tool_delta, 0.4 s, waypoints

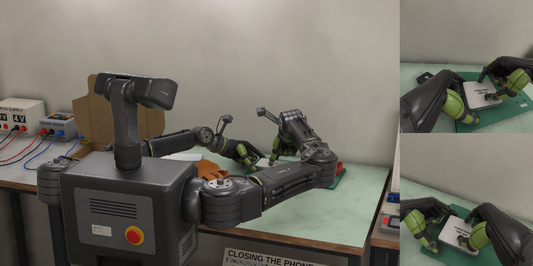R 219 761 1913, -34 92 17, 43 -1 90, 21, tips 17 21 124, 16 72 125, 6 44 75, -10 40 66, -22 39 59. L 172 784 1927, 71 61 -35, -40 -5 -92, 61, tips 15 4 124, 15 -99 125, 6 -43 71, -10 -41 62, -22 -40 55. Base. Camera 1607, -1 33 94, 100 3 0

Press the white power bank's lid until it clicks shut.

R493499516501499500479t500517496i502484496m500500496r500500496l501501496 L500500500500500500499t500500500i500502500m500499503r500500502l500500503 B500500500
